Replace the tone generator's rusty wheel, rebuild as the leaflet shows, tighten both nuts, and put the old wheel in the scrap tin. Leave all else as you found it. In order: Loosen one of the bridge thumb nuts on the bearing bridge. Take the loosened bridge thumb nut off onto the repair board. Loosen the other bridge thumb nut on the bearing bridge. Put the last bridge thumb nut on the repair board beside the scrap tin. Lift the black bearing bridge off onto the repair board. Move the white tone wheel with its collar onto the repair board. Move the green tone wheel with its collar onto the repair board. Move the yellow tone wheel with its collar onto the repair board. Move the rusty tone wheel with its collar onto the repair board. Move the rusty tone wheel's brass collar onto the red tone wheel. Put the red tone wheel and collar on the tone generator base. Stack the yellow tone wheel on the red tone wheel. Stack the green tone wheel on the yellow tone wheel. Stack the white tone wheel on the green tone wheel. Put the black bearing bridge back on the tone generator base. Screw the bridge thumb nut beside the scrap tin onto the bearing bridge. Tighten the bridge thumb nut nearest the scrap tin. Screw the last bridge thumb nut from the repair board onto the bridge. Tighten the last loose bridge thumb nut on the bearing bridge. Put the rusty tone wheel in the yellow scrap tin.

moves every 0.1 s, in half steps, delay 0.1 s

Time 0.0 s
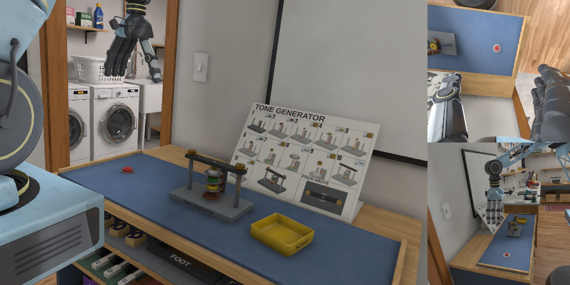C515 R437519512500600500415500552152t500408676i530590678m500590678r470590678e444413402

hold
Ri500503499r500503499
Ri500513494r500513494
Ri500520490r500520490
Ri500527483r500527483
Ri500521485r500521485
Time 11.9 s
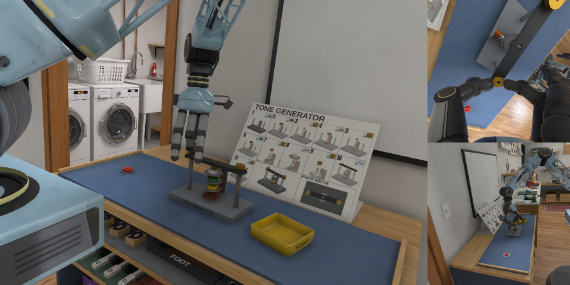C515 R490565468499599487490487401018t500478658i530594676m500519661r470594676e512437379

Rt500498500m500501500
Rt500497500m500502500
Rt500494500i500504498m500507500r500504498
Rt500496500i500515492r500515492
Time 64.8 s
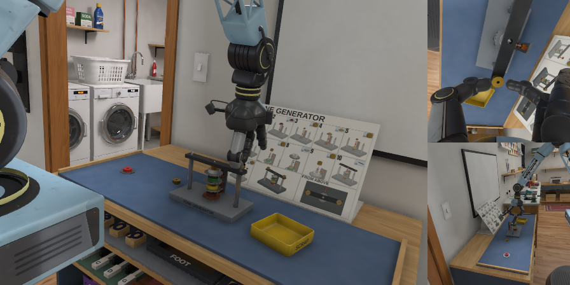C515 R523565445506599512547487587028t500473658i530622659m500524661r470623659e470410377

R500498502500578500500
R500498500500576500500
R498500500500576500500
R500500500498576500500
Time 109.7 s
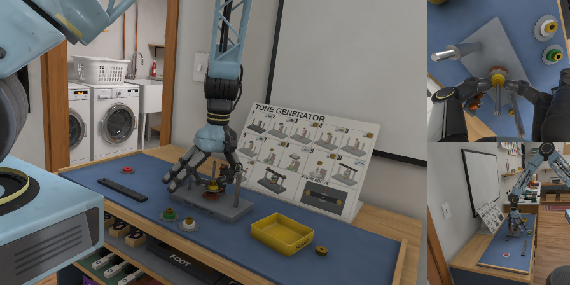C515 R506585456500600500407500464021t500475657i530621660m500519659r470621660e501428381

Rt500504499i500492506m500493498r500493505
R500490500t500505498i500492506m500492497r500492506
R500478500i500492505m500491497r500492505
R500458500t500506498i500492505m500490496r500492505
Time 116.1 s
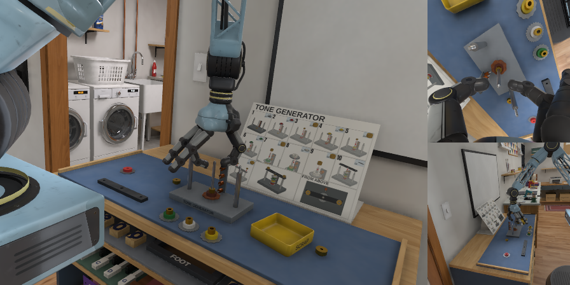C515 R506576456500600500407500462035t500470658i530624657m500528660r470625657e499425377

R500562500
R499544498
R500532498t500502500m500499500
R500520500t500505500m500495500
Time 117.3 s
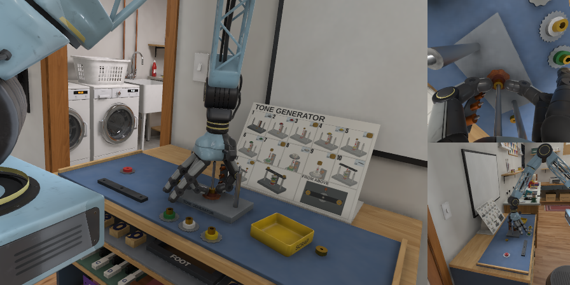C515 R506591456500600500407500463021t500476657i530617663m500521659r470617663e503431384

R500488500i500492505r500492505
R500474500t500506498i500492505m500491497r500492505
R500450500i500492505r500492505
R500430500i500492505r500492505
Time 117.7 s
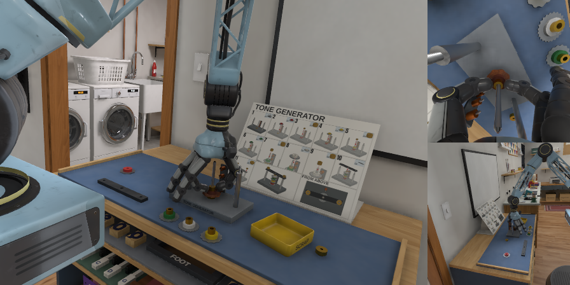C515 R506587456500600500407500463020t500477658i530607670m500520660r470607670e501428381

R500410500i500492504m500491496r500492504
R498400500i500493503r500492504
R498406500
R498422500i500497502r500496502
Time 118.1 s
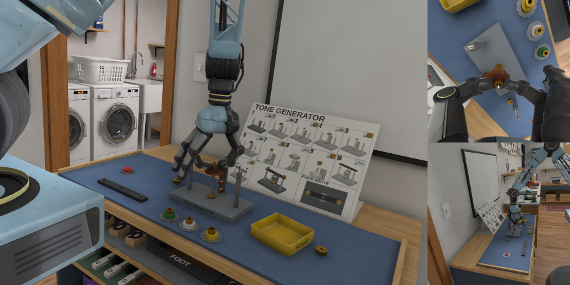C515 R506567456501600500407501463020t500477658i530597675m500520660r470597675e492418371

R492444498
R483462494
R468488488
R455508483
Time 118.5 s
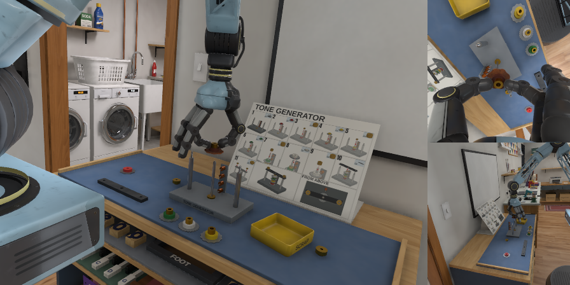C515 R503556455501600500407501463020t500477658i530595676m500520660r470595676e486414366

R438524476
R422532472
R411538470
R409540467
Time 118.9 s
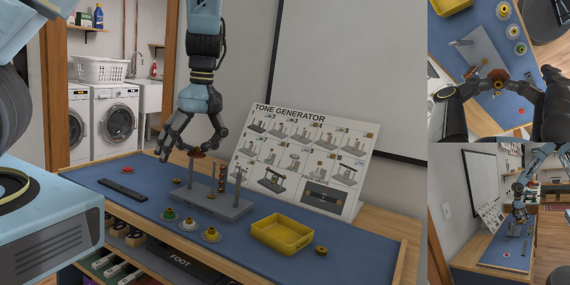C515 R489562450501600500407501463020t500477658i530595677m500520660r470595676e480411368

R412544466
R419550470501498502500
R440566477
R460580486
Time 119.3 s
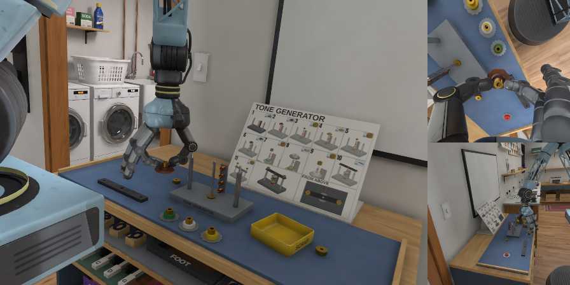C515 R470573443500600501407501463020t500477658i530595677m500520660r470595676e476411376

R479586493
R494580499
R500562498e514534559
R500544500500500498500t500504498m500493496e506524543
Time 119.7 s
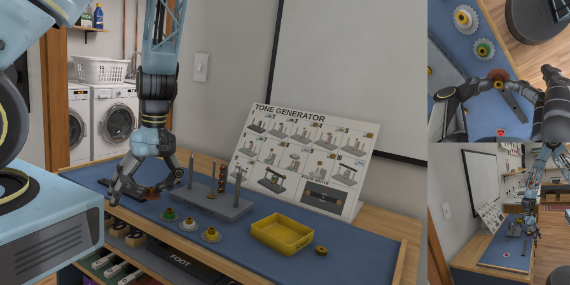C515 R467591441500600500407500463020t500477658i530595677m500520660r470595676e480420391

R500528498t500502499m500497499e499514529
R500516500t500499500m500501500e498508518
Re496502507
R500500500500502500500t500499500
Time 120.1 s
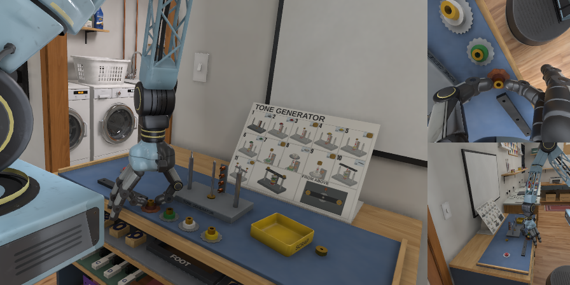C515 R466597441500600500407500463020t500477658i530595677m500520660r470595676e480422395

Rt500498500m500502500
R500500500500502500500t500496500i500510495m500504500r500510495
Rt500494500i500517491m500507500r500517491
Ri500517490r500517490
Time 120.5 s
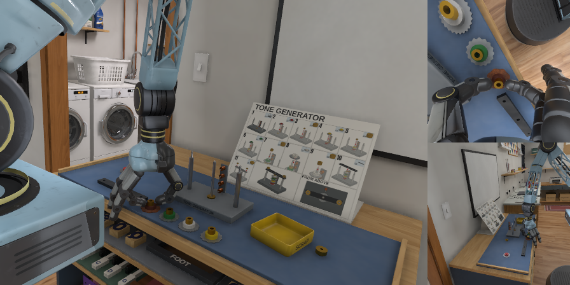C515 R466597441500600500407500464026t500474658i530601674m500523660r470600674e480422396

Ri500512491m500503500r500516489
Rt500504500i500514489m500498500r500515488
R500494500500498500500t500503500m500499500
R500490498500496500500t500505499i500509492m500496499r500504497
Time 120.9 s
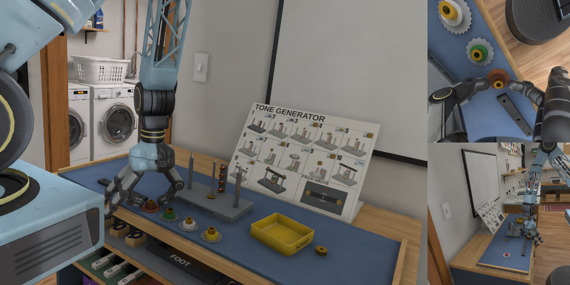C515 R466597441500600500407500464030t500472658i530617664m500526660r470621660e480422395

R500488498t500502500i500505495m500498500r500503498
R500490500t500503500m500495500r500501499
R500496502500502500500t500503500m500495500
R500500500500504500500t500503500m500495500
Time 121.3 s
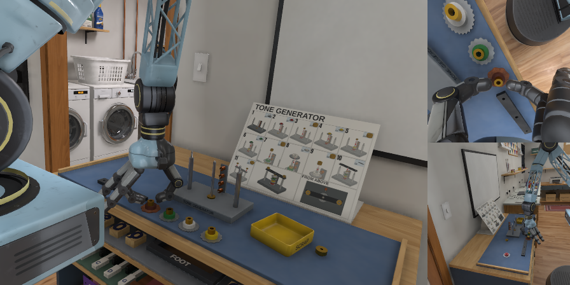C515 R466594441500600500407500463023t500476658i530619662m500522660r470624657e480420393

Rt500503500m500495500
Rt500503500m500495500
Rt500504500m500495500
Rt500504500m500495500
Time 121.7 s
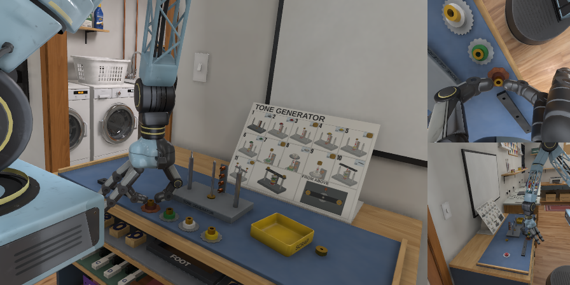C515 R466594441500600500407500464014t500479658i530619662m500516660r470624657e480420393

Rt500504499m500495500
Rt500500499m500499499
R500500500t500502498i500503497m500496497r500497503
Ri500501499r500496504
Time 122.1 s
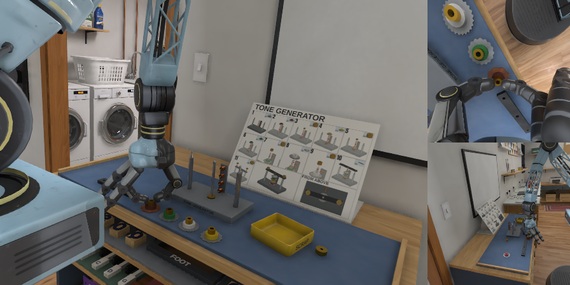C515 R466594441500600500407500464010t500481658i530619662m500514660r470624657e480420393

Rt500503499i500499500m500495498r500494505
Rr500492506
Ri500501499r500492506
Ri500503498r500493505
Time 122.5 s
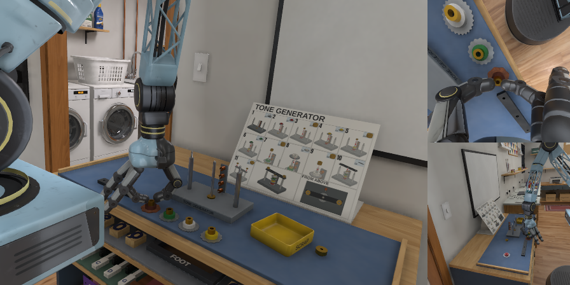C515 R466594441500600500407500464010t500481658i530613667m500514660r470615664e480420393

R500500500r500494504
R500492500
R500482502
R493472511t500504498i500499500m500494497r500497502
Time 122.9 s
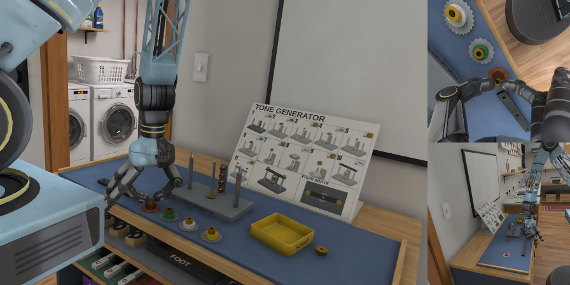C515 R466592441500600500407501464009t500481658i530616664m500513660r470610668e480419391

R488468524t500505498i500497502m500493497r500495503
R482478541i500497502r500494504
R474490553t500506497i500499500m500492496r500493504
R466498572i500500499m500491496r500493504
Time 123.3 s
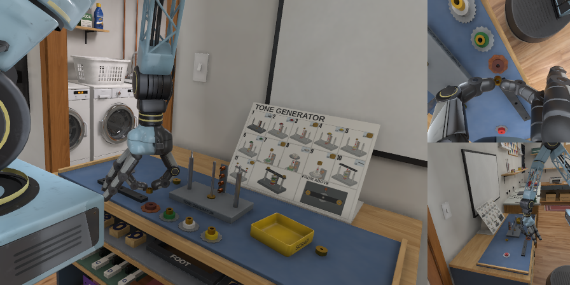C515 R462588450500600500407500464009t500481658i530608670m500513660r470604672e479419392

R460498585500498500500i500501499r500493504
R456498592
R456498594i500503498m500491495r500496502
R454498594
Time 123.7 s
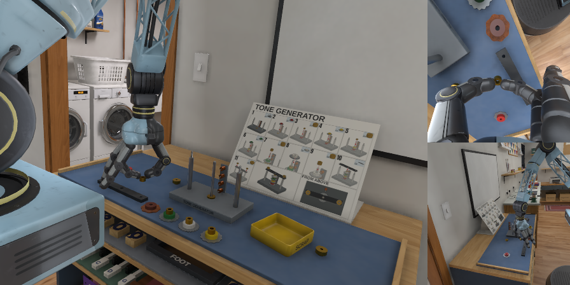C515 R453587469500600500407500463009t500481658i530604673m500513660r470597676e477425404

R454496594502498500500
R454496594
R456498592
R461498583
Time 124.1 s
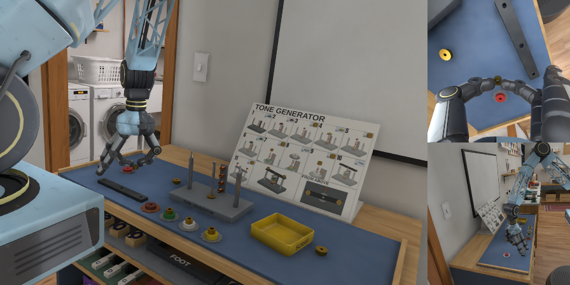C515 R443587490500600500407500462009t500481658i530604673m500513660r470596676e475433416

R466498570
R473498551
R483498537
R490500524
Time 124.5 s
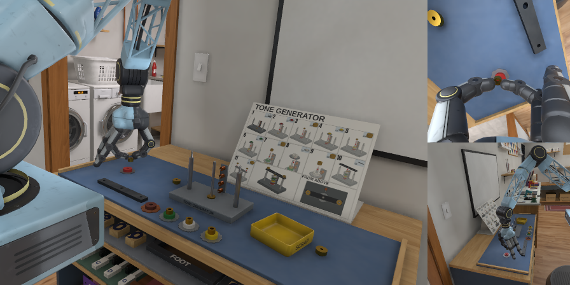C515 R437586502500600500407500462009t500481658i530604673m500513660r470596676e472439424

R495500513
R497498505
hold
hold
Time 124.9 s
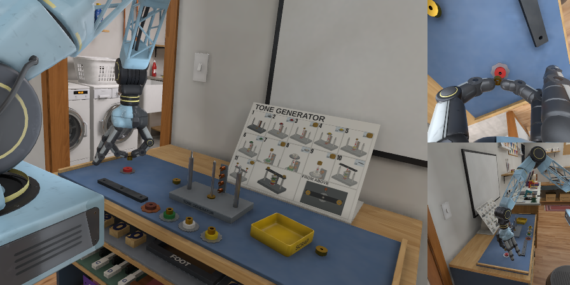C515 R436586504500600500407500462009t500481658i530604673m500513660r470596676e471439425

hold
R498510500
R494522499
R493530496
R495530497
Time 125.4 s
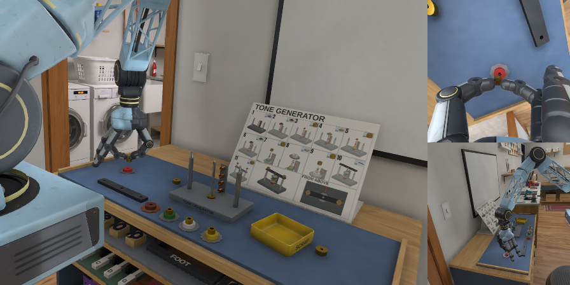C515 R435589504500600500407500462009t500481658i530604673m500513660r470596676e471441427

R499524498
R500514500
hold
hold
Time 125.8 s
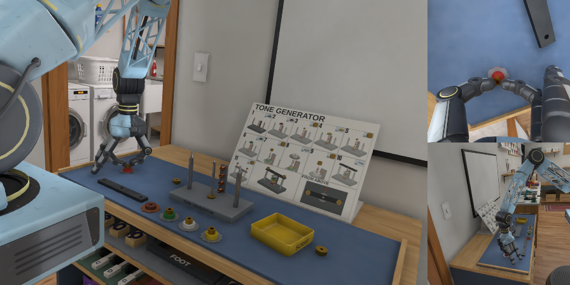C515 R435594503500600500407500462009t500481658i530604673m500513660r470596676e471443429

R500500500
hold
Rt500505497i500503498m500493496r500499500
Rt500502499i500501499m500497499
Rt500499500i500501500m500501500r500501500
Rr500501500
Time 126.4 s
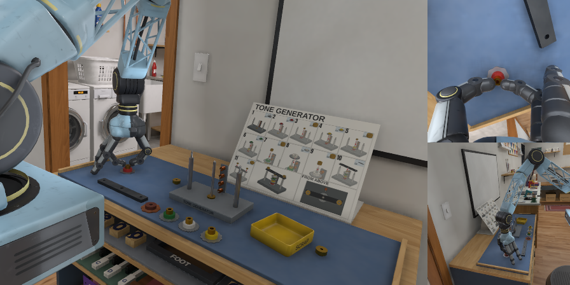C515 R435594503500600500407500462009t500481658i530602674m500513660r470595676e471443429

Rt500498500i500502499
Rt500497500i500507496m500504500r500508496
Rt500495500i500513491m500507500r500517490
Rt500493500i500513490m500509500r500520487
